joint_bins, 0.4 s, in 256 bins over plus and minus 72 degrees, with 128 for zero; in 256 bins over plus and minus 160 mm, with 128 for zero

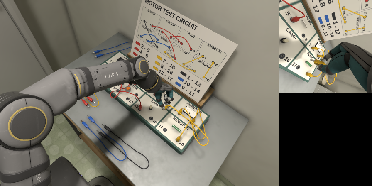R joints -56 41 -52 92 -9 43 23, 541 31 157, -22 -48 -85, 97 -22 -13, 2, tips 14 28 104, 14 49 105, 5 38 53. Torso joints 541. Base. Camera 220 -93 744, 42 33 -84, 67 -74 4

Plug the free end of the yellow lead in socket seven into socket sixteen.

117 143 129 137 120 114 136 0 128 128 128 128 128 128 128 128 128 128 128 128 128
